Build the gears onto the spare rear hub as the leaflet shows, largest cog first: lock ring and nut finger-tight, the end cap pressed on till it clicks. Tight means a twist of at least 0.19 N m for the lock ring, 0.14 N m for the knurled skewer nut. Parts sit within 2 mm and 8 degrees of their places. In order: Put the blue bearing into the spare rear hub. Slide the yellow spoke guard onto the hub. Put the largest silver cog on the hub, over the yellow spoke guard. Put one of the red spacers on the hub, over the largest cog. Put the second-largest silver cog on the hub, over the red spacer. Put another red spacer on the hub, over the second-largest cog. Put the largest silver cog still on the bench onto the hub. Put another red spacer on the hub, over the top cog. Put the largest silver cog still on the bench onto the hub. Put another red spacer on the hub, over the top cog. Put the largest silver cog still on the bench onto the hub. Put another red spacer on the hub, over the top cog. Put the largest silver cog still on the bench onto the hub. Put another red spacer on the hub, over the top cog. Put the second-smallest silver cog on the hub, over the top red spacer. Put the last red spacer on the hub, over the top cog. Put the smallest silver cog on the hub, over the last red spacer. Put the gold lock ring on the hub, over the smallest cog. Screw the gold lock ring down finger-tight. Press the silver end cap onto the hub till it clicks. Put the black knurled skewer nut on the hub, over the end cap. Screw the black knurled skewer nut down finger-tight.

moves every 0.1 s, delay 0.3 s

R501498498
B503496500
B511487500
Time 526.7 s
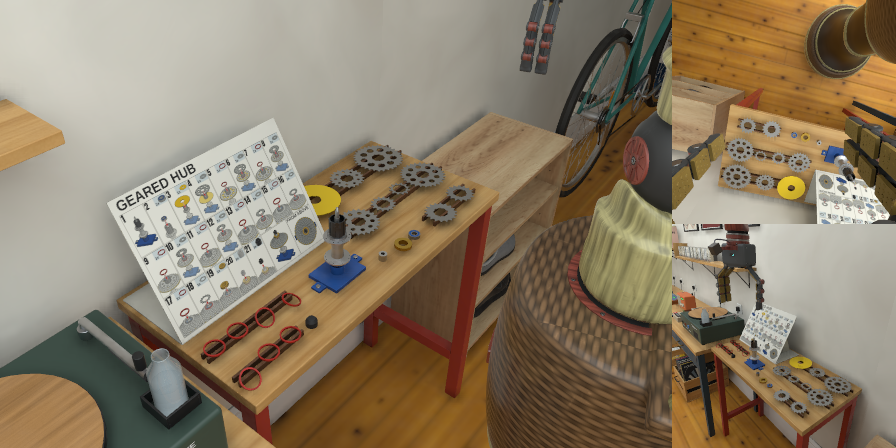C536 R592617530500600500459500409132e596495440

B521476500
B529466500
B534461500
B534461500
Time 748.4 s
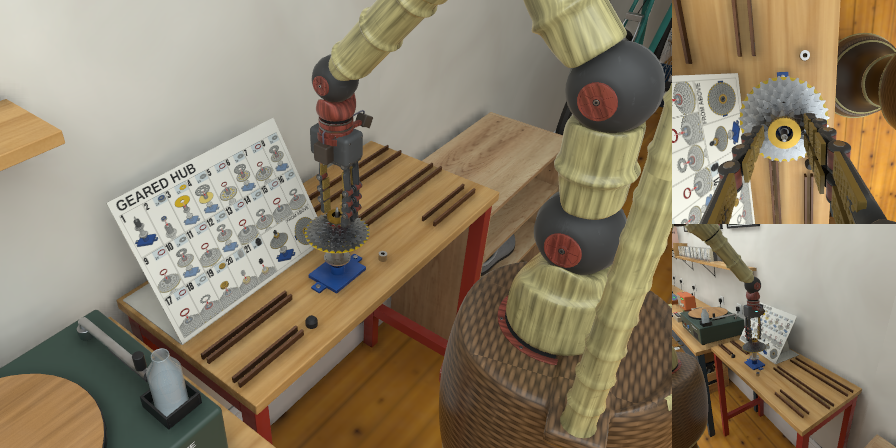C536 R499687509501600500582500443049e557546460

hold
hold
R501498499500501501460
R501498499500500501460
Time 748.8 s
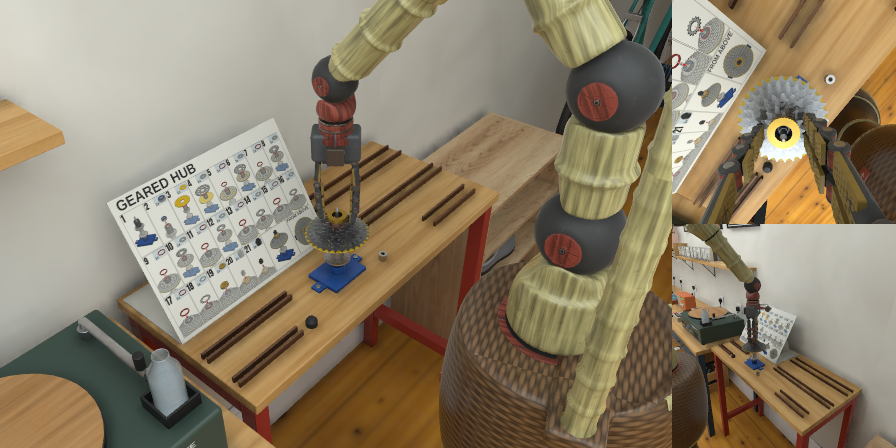C536 R499687509501600501600499497049e557546460

R501498500500500500460
R501499500
R501499499500500500460
R502499499500500500490
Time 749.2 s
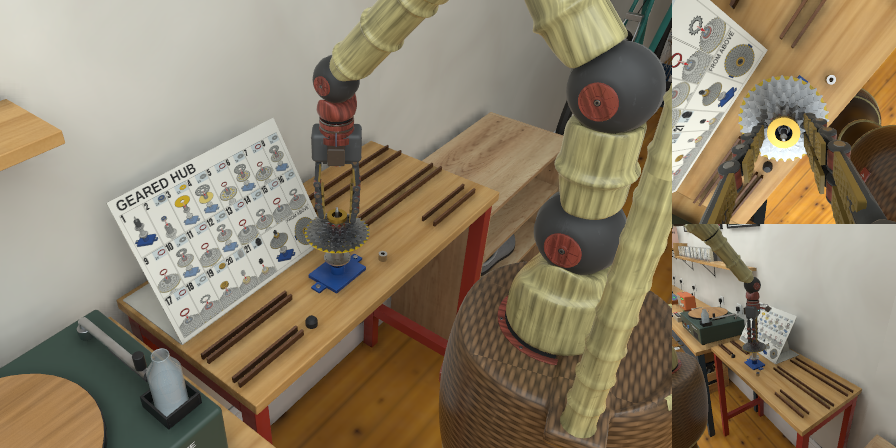C536 R499687509500600501600500497048e557546460

R502499499500500500490
R501499499500500500490
R501499499500504500500
R501499499500523500500
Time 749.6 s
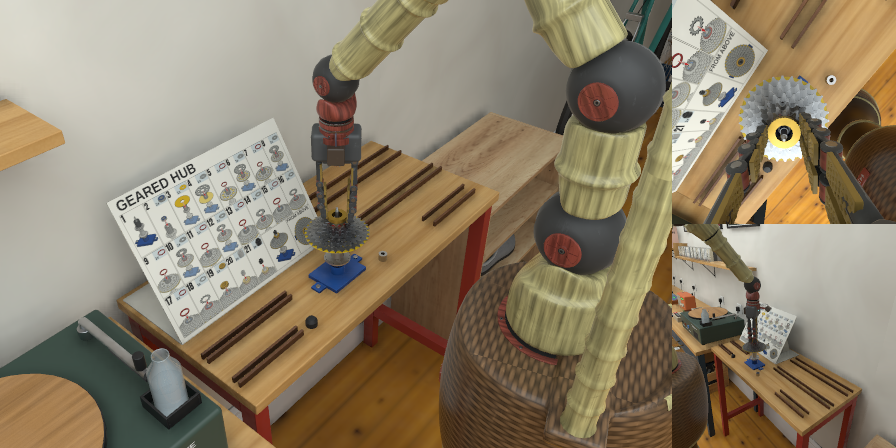C536 R499686510500600501600500497038e557546460

R501499499500543500500
R501499499500552500500
R501499499500554500500
R501499499500554500500
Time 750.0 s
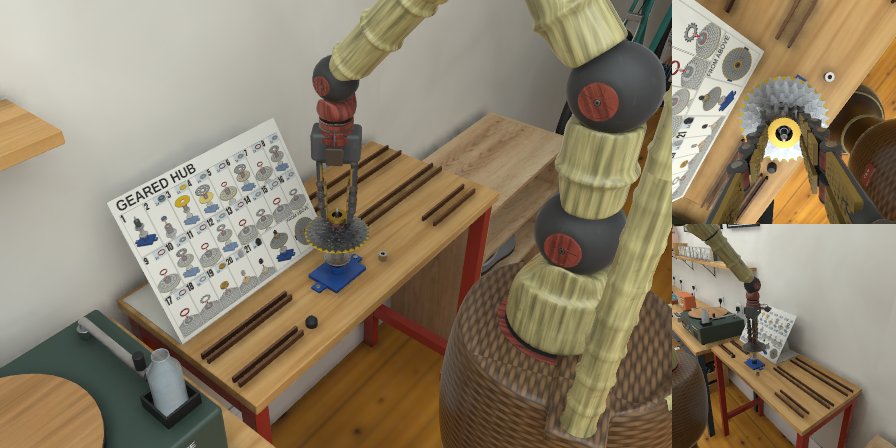C536 R499686510500600501598500482037e557546460

R501499500500554500500
R501499500500554500500
R500499500500554500500
R500499500500554500500
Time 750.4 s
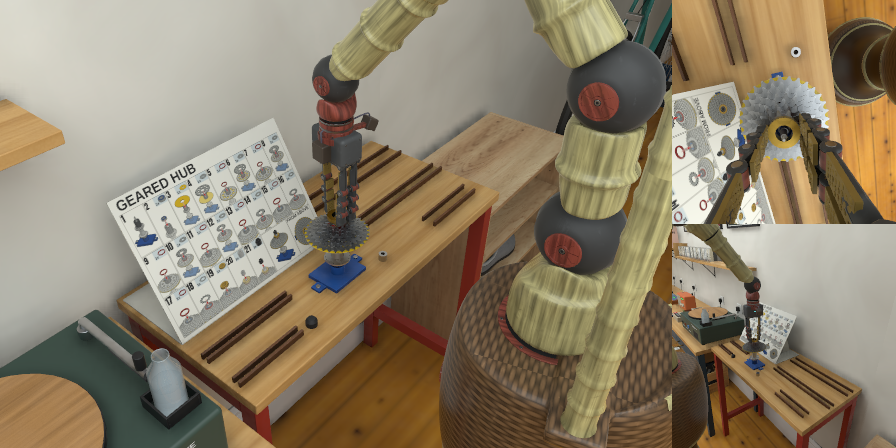C536 R499686509500600500556500417037e557546460

R500499500501554500500
R500499501501554500500
R500499501501555501500
R500499501501555500500
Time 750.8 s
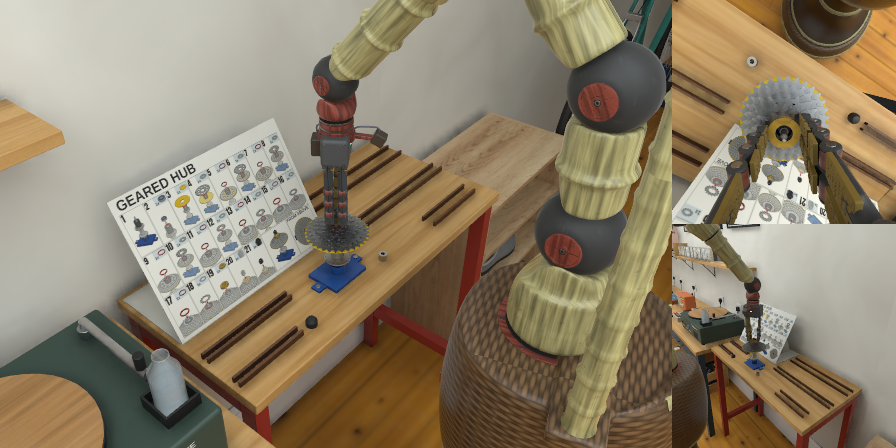C536 R499687509501600500479500402037e557546460

R501499501501554500500
R501499501501554500500
R501499502501554500500
R501499502501554500500
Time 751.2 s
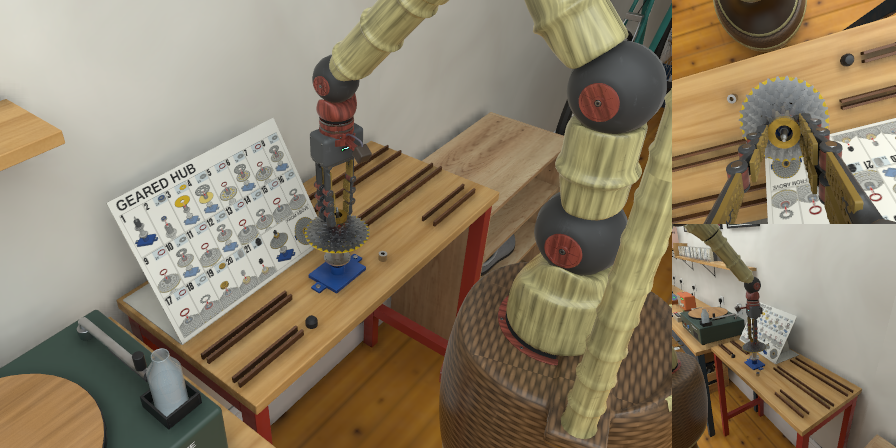C536 R499687509500600500414500448037e557546460

R501499502501554500500
R502499502501554500500
R502499502501554499500
R502499501501554499500
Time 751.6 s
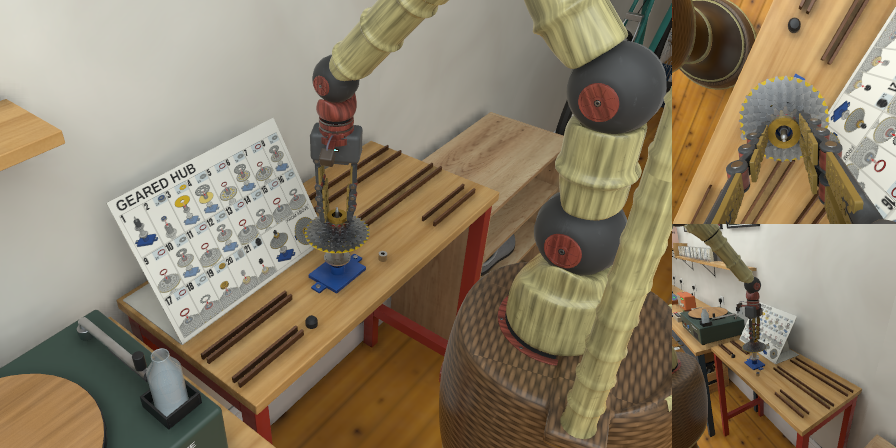C536 R499687509500600500404500527037e557546460

R502498501501552500500
R503498501500543500500
R503498501500534500500
R503498501500530500500
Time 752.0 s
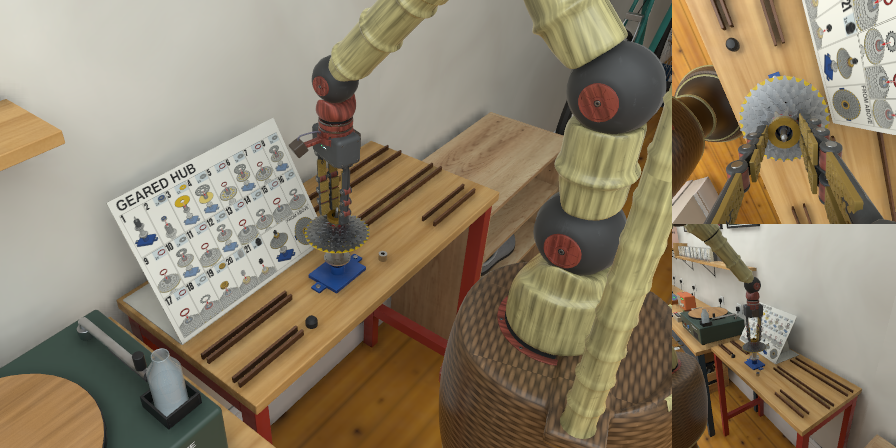C536 R499687509500600500453500588037e557546460

R503498501500530499500
R503498500500531499500
R501499501501527499500
R501499501501518500500
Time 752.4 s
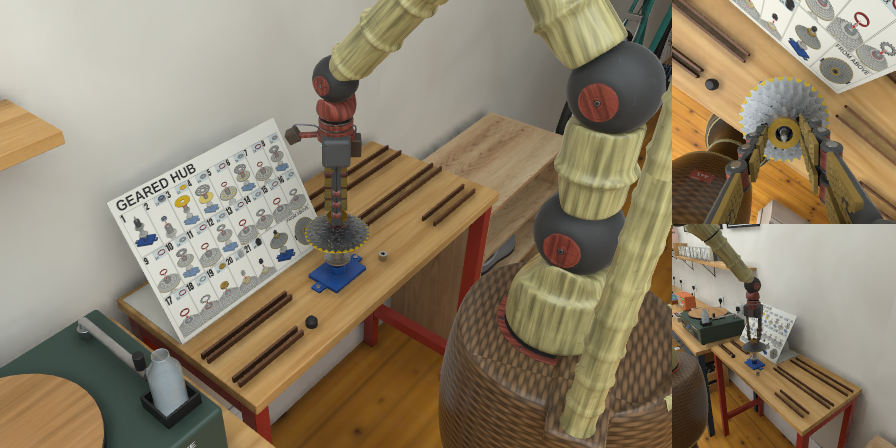C536 R499687509500600500504500600039e557546460

hold
hold
R503499500500501500514
R503499500500501500511
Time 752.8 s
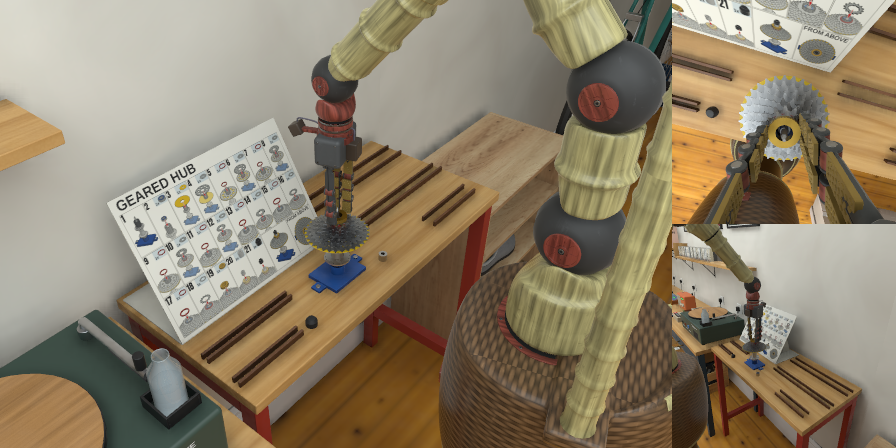C536 R498687509500600500539500592038e557546460

hold
hold
R501498500
R500498500
R500497500
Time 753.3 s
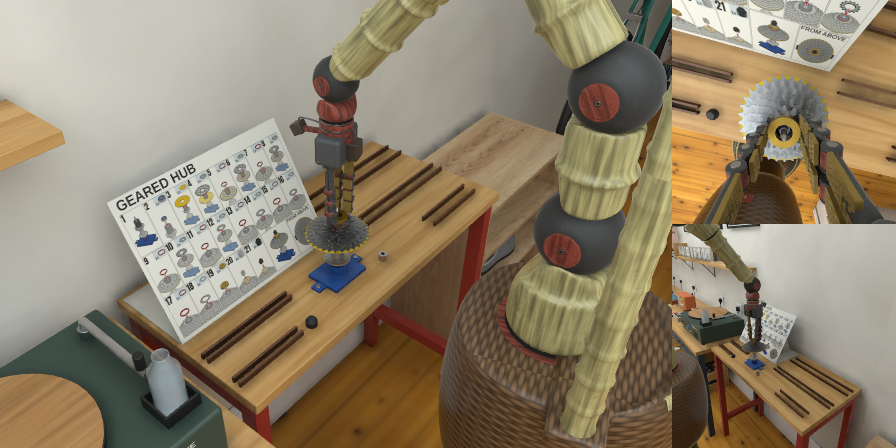C536 R499687509500600500540500592041e558546460

R501490500
R502482500
R507477502500498500500
R512478505500497500479
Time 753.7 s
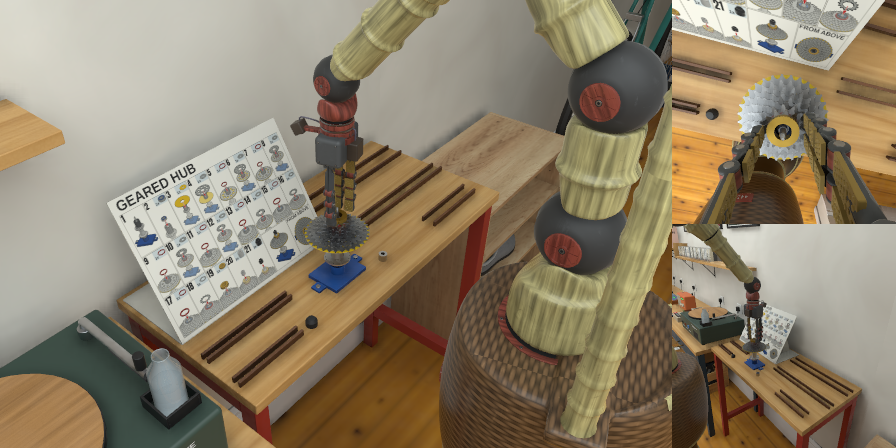C536 R499686509500600500541500591049e557546460

R514487506500496500500
R515498506500496499500
R518506508500495499500
R522511511500493500500
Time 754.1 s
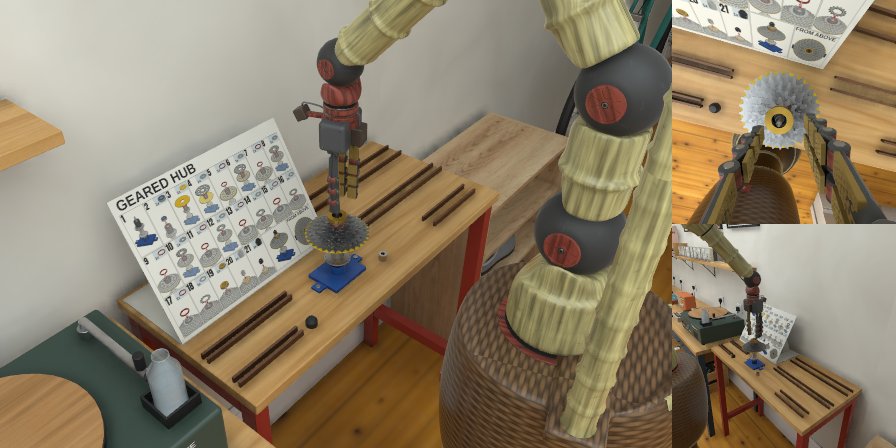C536 R501678511500600501539500592049e562543457

R529519513500490500500
R534528515500488500500
R530536513500487500500
R523538510501487500500
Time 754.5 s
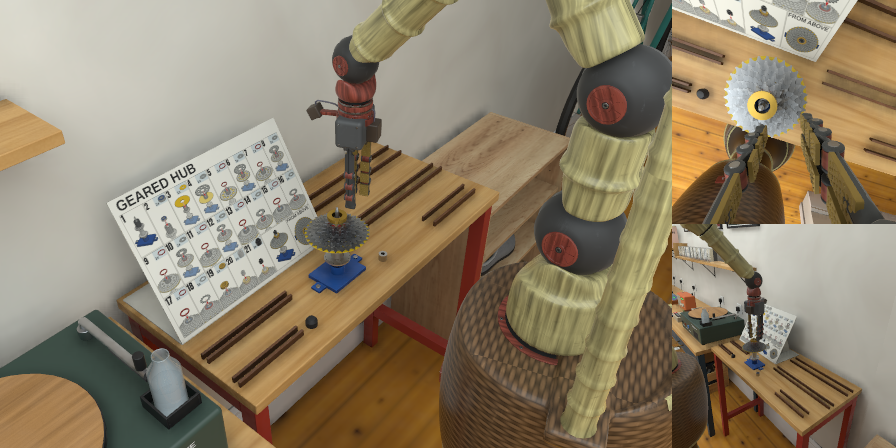C536 R509681514500600500531500595037e565543458

R515533506501489499500
R508525503501493499500
R504518501501495500500
R503516499501496500500
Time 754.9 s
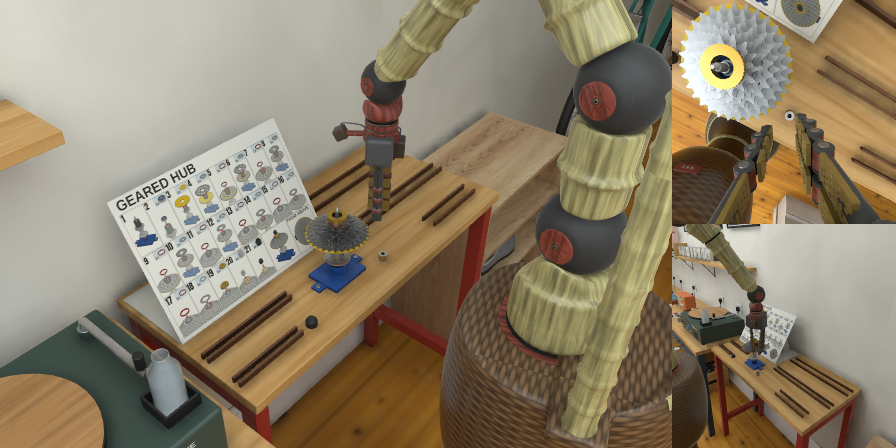C536 R521695520500600499513501599028e563547466

R503522499501497500500
R503528500501497500500
R502525500
R501516500500499500500
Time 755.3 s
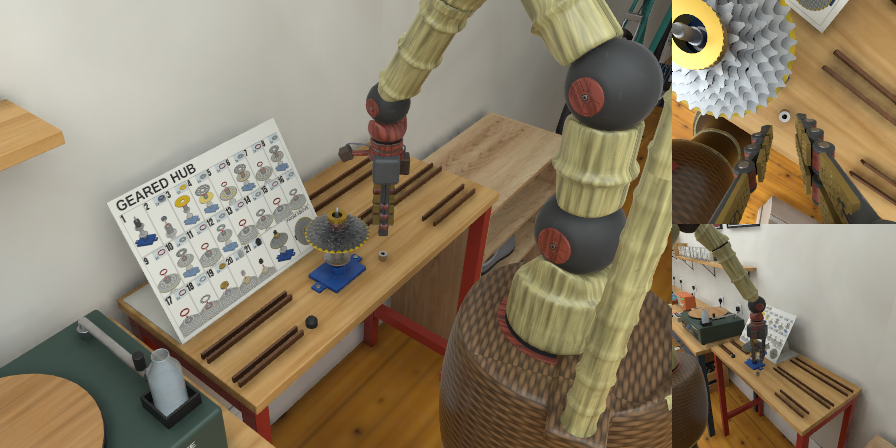C536 R523705521500600500504500600028e560552472

R501506499
hold
R501498499
hold
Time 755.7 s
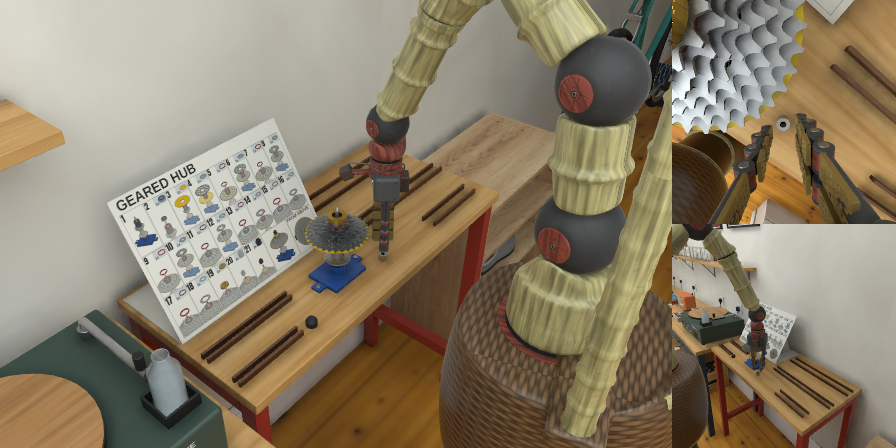C536 R524715522501600500501500600028e556557478

hold
hold
hold
R500499498
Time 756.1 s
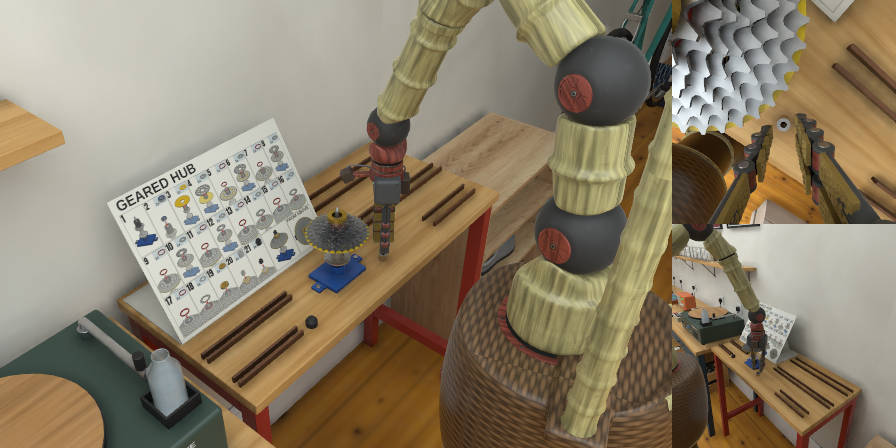C536 R524716522501600500501500600028e555557478

hold
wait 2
R500503499
R501508499
R501511499
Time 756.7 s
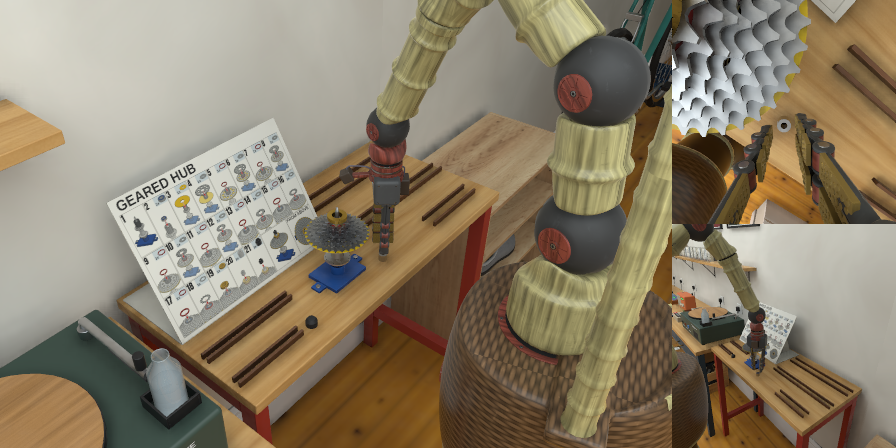C536 R524716521501600500501500600028e555558478

R501511499
R501509498
R501506498
R500502499
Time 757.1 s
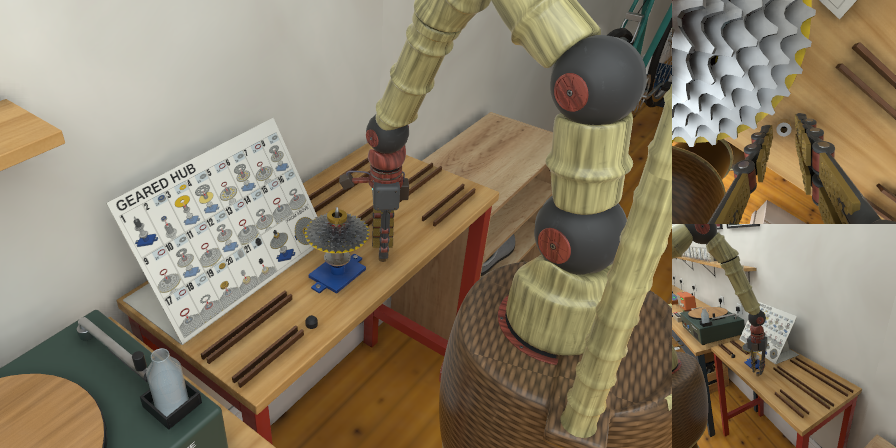C536 R524720521501600500501500600028e554560480

hold
hold
R501499499500500501480
hold
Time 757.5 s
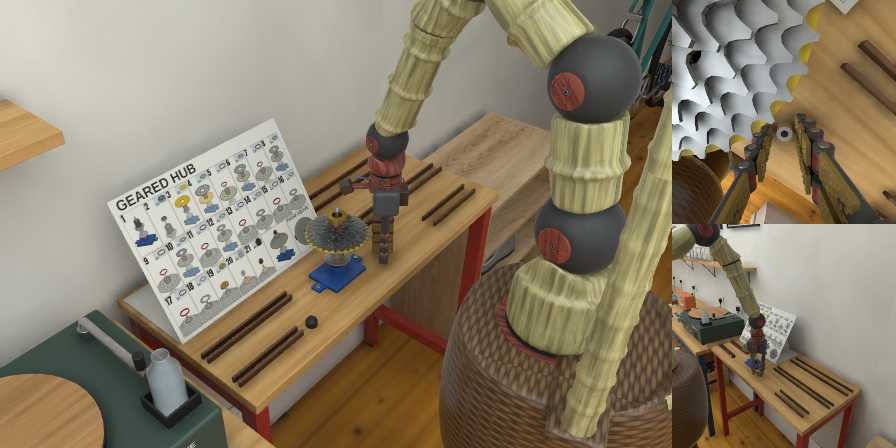C536 R524723521501600500501500600028e552562482

hold
hold
hold
hold
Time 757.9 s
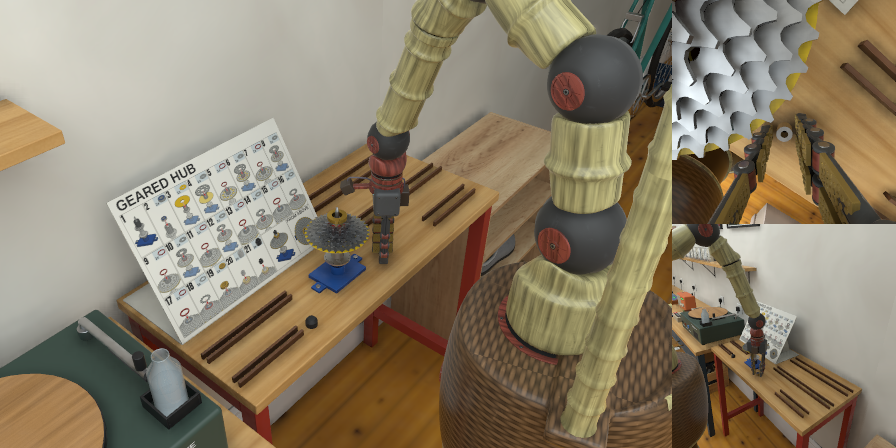C536 R524723521500600500501500600028e553562482

hold
hold
hold
hold
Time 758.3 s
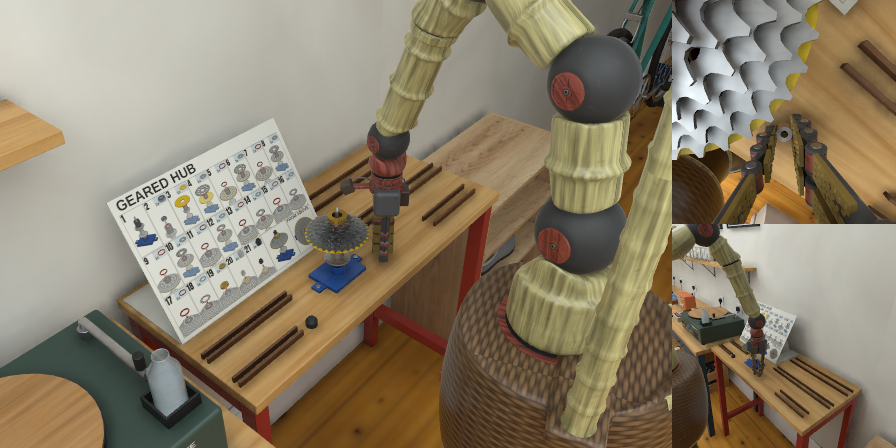C536 R524723521500600500501500600017e553562482

R500497499
R500489499
R500479499501499500500
R500468498500496500500
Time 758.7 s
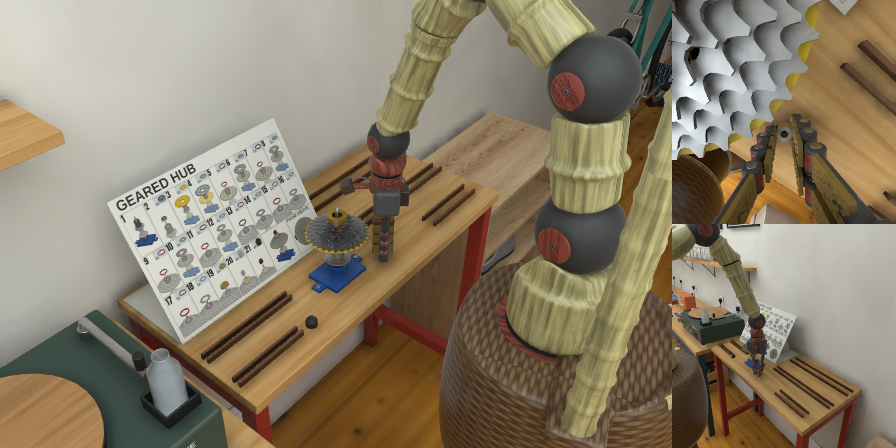C536 R524723521500600500501500600016e553562482

R499462498500492500500
R497461499500487500500
R497465497499483499500
R496467497499481499500
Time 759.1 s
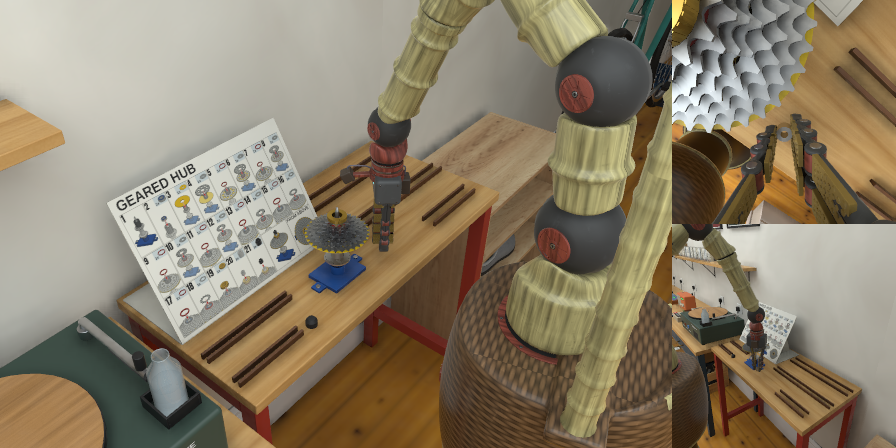C536 R524713521500600501496499600016e556557477

R496468497500481500500
R495467497500481500500
R494469496499481500500
R491471495499482500500
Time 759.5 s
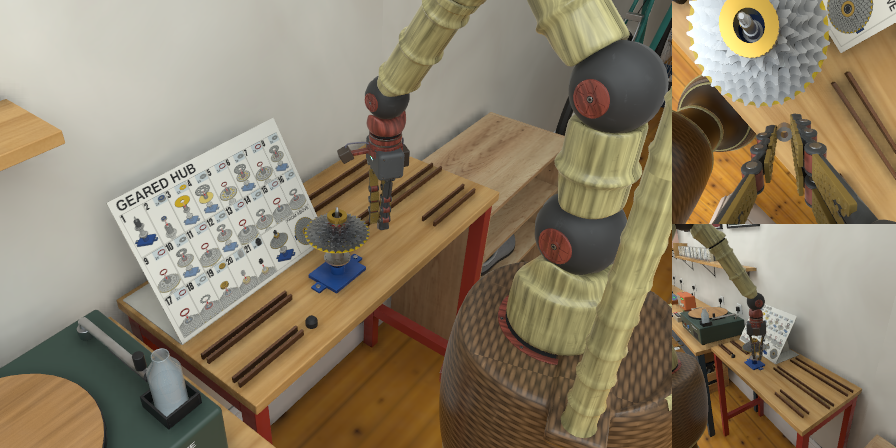C536 R522699520500600501471499596016e562549468

R488474494500482500500
R485476492500481500500
R482479490499481500500
R478482489499481500500
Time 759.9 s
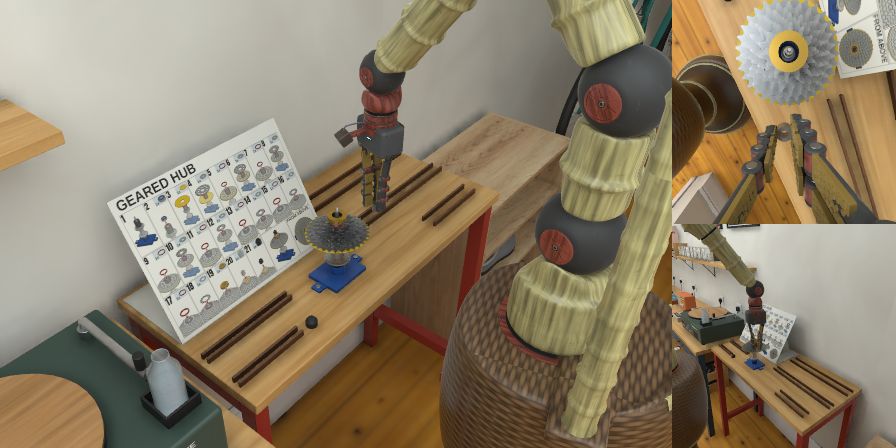C536 R518686519500600501446499584016e566545461

R477484488500482500500
R476486488500482500500
R477487488500483500500
R481492490499486500500
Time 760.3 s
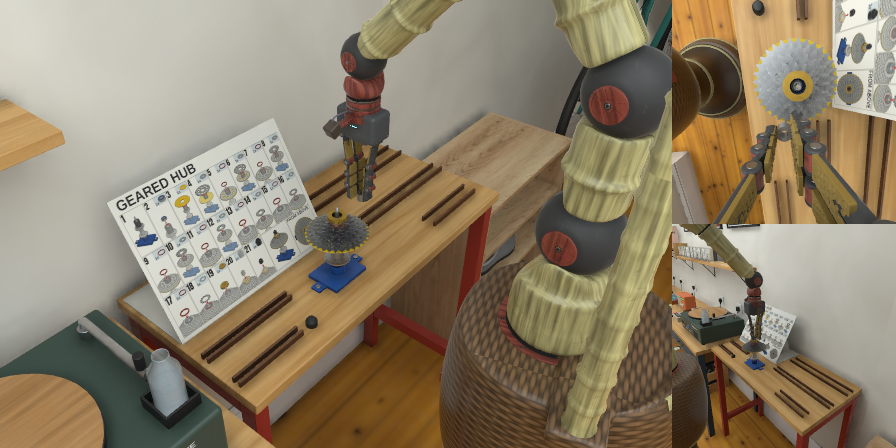C536 R510678515500600500424500565016e566542457

R486498492499489501500
R492505496500494501500
R497510498500498501500
R501508499
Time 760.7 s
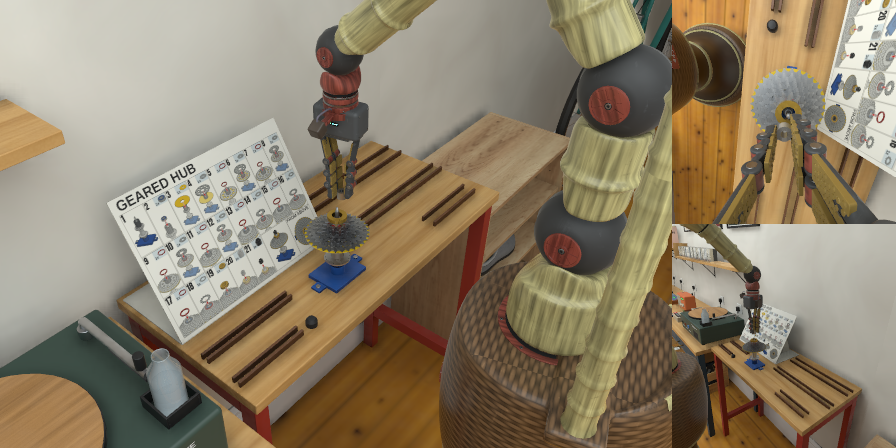C536 R500674510501600500411501546016e564542455

R502502500
R501498500
hold
hold
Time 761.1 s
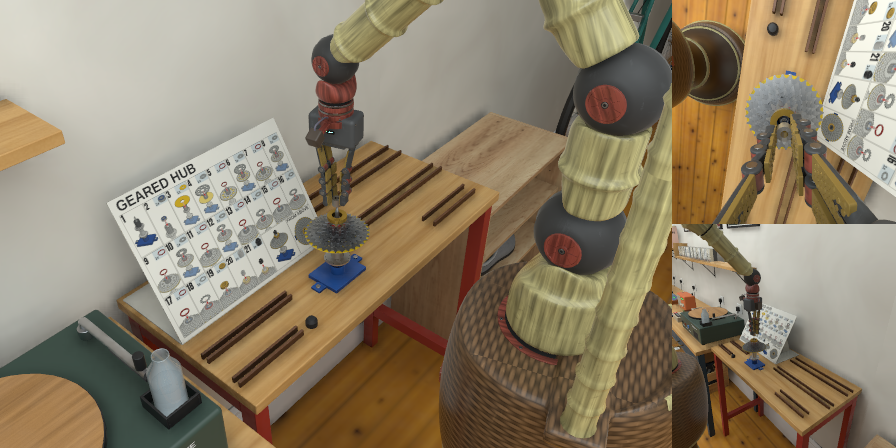C536 R499678509500600500410500543016e561543456

R501504499
R501508499
R501509499
R500506500
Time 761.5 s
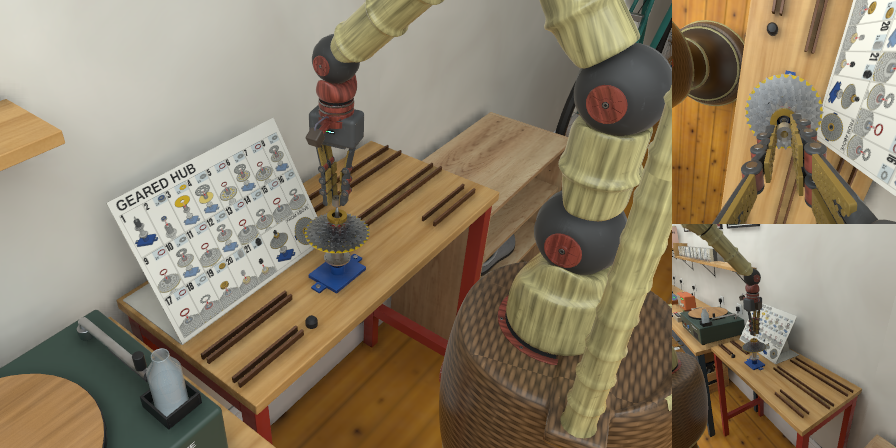C536 R499678509500600500410500543016e561543456

R501507500
R501509499
R501509499
R501506500
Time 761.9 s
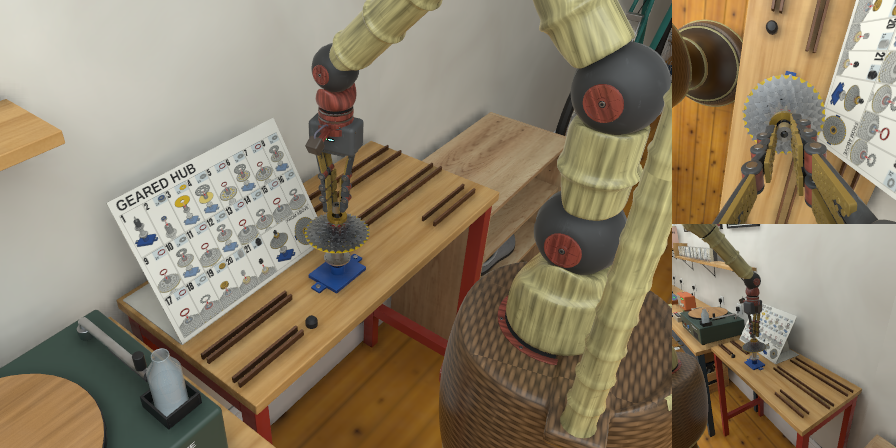C536 R499682509500600500410500543016e560544458

R501504500
R501504499
hold
hold
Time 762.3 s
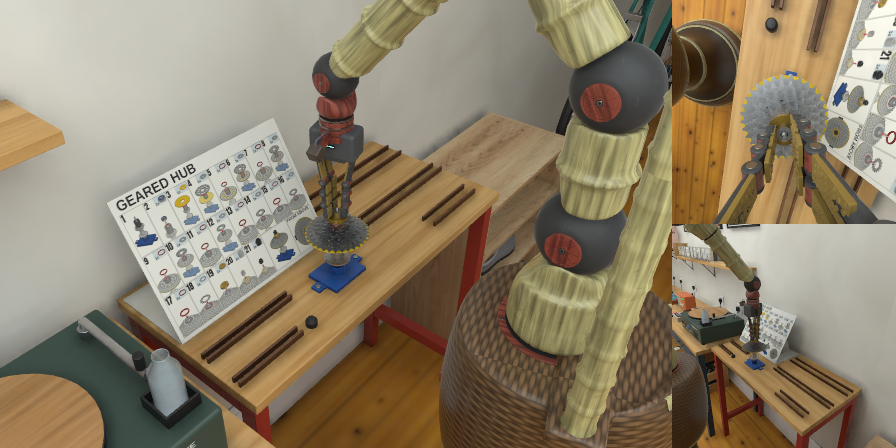C536 R499685509500600500410500543016e558546459

R500502499
R500501499
R501499499
R501498499
hold
R500497499
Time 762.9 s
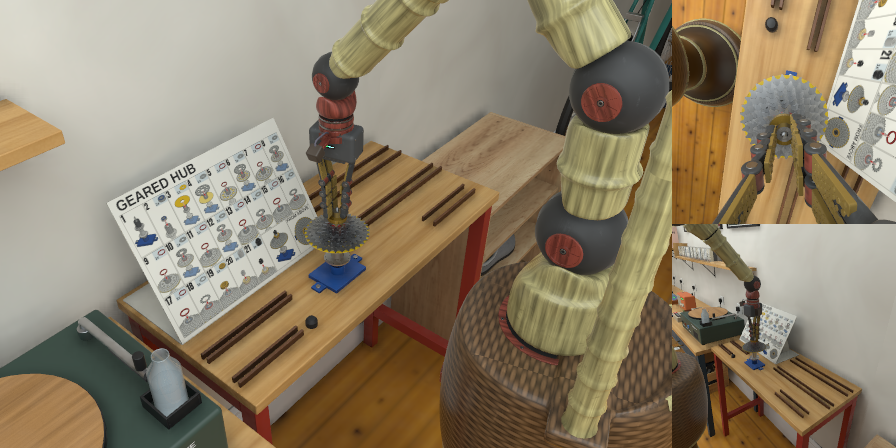C536 R499685509500600500410500543016e558546459

hold
hold
R500497499500500500514
R500497499500500500511
hold
